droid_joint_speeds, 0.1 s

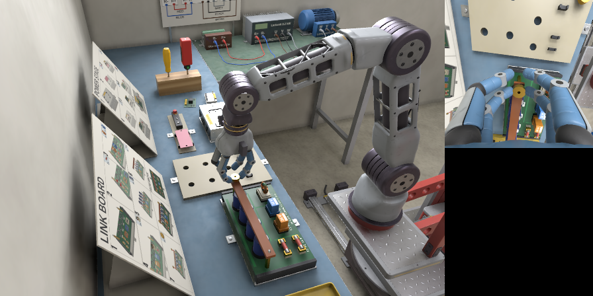R joints 4 12 96 -4 71 169, 815 -49 100, 2 -7 -100, -99 -15 -1, 13, tips 18 -15 146, 18 15 146, -18 17 147, -18 -17 147. Torso joints 148. Base. Camera 1037 592 715, -23 -75 -62, -96 29 0

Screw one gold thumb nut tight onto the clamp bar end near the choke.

[0.00, 0.00, 0.00, 0.00, 0.00, 0.00, 0.89, 0.000, 0.000, 0.000, 0.000, 0.000, 0.000, 0.000, -0.012, -0.008, 0.000, 0.019, -0.009, 0.000, 0.000, 0.000, 0.00]
